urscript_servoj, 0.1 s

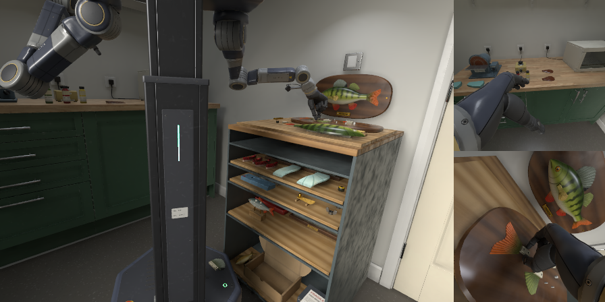R joints 31 64 85 88 -37 -59 -64, 187 -720 905, -22 -17 -96, 43 -90 6, 6, tips 14 32 124, 15 63 125, 7 44 65, -10 42 58, -22 41 52. L joints 82 54 -34 135 61 -98 62, 400 318 1161, 51 -39 -76, -77 -61 -21, 96, tips 15 12 123, 21 -106 124, 4 -106 125, -13 -107 122, -28 -104 102. Torso joints 591. Base. Camera -756 44 1010, 92 -29 -26, -28 -96 4
servoj([0.5414, 1.1116, 1.4905, 1.5338, -0.6407, -1.0239, -1.1199]) # right
rq_move(238) # right
set_thumb([0.014, 0.032, 0.124]) # right
set_index([0.015, 0.063, 0.125]) # right
set_middle([0.007, 0.044, 0.065]) # right
set_ring([-0.010, 0.042, 0.058]) # right
set_little([-0.022, 0.041, 0.052]) # right
servoj([1.4226, 0.9366, -0.5861, 2.3577, 1.0709, -1.7112, 1.0804]) # left
rq_move(0) # left
set_thumb([0.015, 0.012, 0.123]) # left
set_index([0.021, -0.106, 0.124]) # left
set_middle([0.004, -0.106, 0.125]) # left
set_ring([-0.013, -0.107, 0.122]) # left
set_little([-0.028, -0.104, 0.102]) # left
set_torso([0.591])
set_base([0.000, 0.000, 0.0000])

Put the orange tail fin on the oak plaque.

servoj([0.5416, 1.1101, 1.4916, 1.5332, -0.6383, -1.0228, -1.1210]) # right
rq_move(218) # right
set_thumb([0.015, 0.024, 0.125]) # right
set_index([0.015, 0.066, 0.125]) # right
set_middle([0.007, 0.042, 0.069]) # right
set_ring([-0.010, 0.042, 0.062]) # right
set_little([-0.022, 0.041, 0.055]) # right
servoj([1.4223, 0.9375, -0.5858, 2.3583, 1.0712, -1.7117, 1.0814]) # left
set_base([0.000, 0.000, 0.0002])
